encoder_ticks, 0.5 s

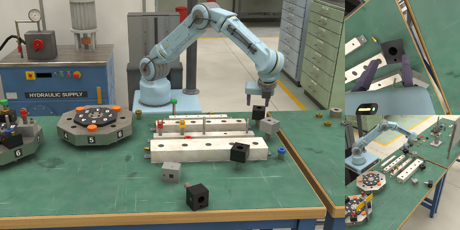R joints -42 43 -2 75 -6 87 23, 456 420 108, -33 10 -94, 27 96 1, 56. Torso joints 480. Base. Camera 1801 0 655, -92 4 -40, 5 100 0
1566,2542,2021,2905,1979,3040,2310,56,480,0,0,2048

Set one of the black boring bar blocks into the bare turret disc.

1564,2554,2025,2888,1979,3046,2309,56,480,0,0,2048
